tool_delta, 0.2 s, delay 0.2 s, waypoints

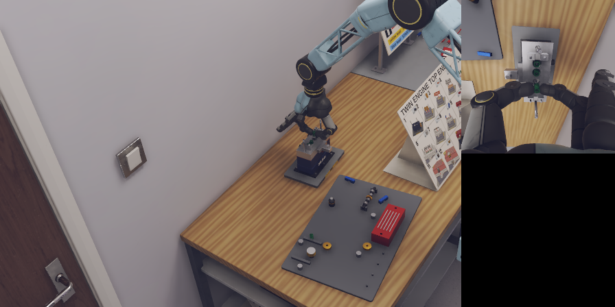R 96 1295 1568, -5 100 3, -82 -6 57, 7, tips 0 -19 158, 30 112 168, 0 12 160, -30 114 166. Camera 1424, -9 65 76, 99 14 0

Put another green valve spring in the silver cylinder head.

R501499508499500499493t500502499i500502499m500496498r500502499
